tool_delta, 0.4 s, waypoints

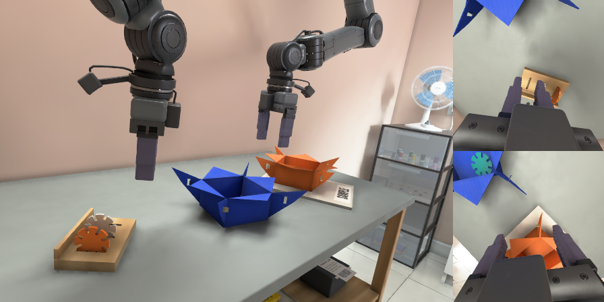R 135 127 752, 0 100 0, -51 0 86, 80. L -119 152 463, -5 99 9, 18 10 -98, 24. Base. Camera 270, 2 23 97, 99 -11 0

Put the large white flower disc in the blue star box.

R500500500 L437541526490504513500 B500500500
